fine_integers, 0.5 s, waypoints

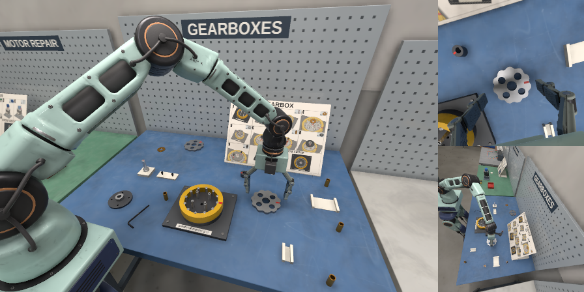R 452 -400 50, 0 1 -100, 2 -100 -1, 120. Base. Camera -81 -398 584, 80 25 -54, 28 -96 -3
45204,-39955,5043,-31354,-268,46,12000,0,0,0

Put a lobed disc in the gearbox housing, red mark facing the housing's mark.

45232,-40091,1829,-31461,-251,47,11998,-11,-8,-1
